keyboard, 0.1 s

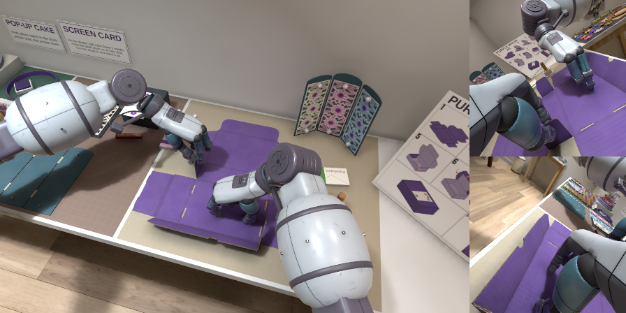R 14 723 401, 0 100 2, -97 0 23, 35, tips 21 20 153, 21 96 155, 8 55 93. L -82 683 553, 25 97 -6, -94 26 23, 0, tips 22 -49 153, 25 -65 155, 9 -54 89. Base. Camera 745, 2 77 63, 100 -3 0

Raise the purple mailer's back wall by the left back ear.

R> z2 L> a1 f1
